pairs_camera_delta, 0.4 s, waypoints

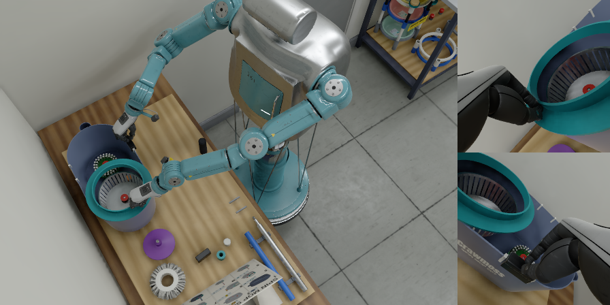R -383 -53 1768, 1 48 88, -84 48 -24, 0, tips 15 37 124, 17 53 126, 6 44 74. L -318 183 1659, -19 52 83, 91 -23 35, 0, tips 10 -43 124, 17 -51 125, 6 -44 74. Base. Camera 1775, -2 -46 -89

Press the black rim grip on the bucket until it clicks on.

R: position x=-1 y=+4 z=+7 grip=+1 thumb thumb_x=+0 thumb_y=+5 thumb_z=+0 index index_x=+1 index_y=-3 index_z=-1 middle middle_x=+0 middle_y=+0 middle_z=+0 | L: position x=+1 y=+1 z=+3 rotation rx=+0.1 ry=+0.2 rz=-0.1 thumb thumb_x=+4 thumb_y=+0 thumb_z=+0 index index_x=+0 index_y=+0 index_z=+0 middle middle_x=+0 middle_y=+0 middle_z=-1 | base forward=+0 left=+0 turn_left=+0.0
